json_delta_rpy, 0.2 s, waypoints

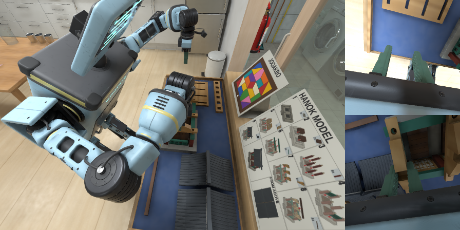R 469 -63 988, 0 0 -100, -15 99 0, 18. L 402 363 1033, 0 0 -100, 15 -99 0, 39. Base. Camera 549 -438 1506, -18 62 -76, 96 27 -1

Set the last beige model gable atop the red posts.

{"right": {"position": {"x": 0.0, "y": 0.0, "z": -4.0}, "grip": 0.00}, "left": {"position": {"x": -0.1, "y": 0.0, "z": 0.0}}, "base": {"forward": 0.0, "left": -0.2, "turn_left": 0.0}}
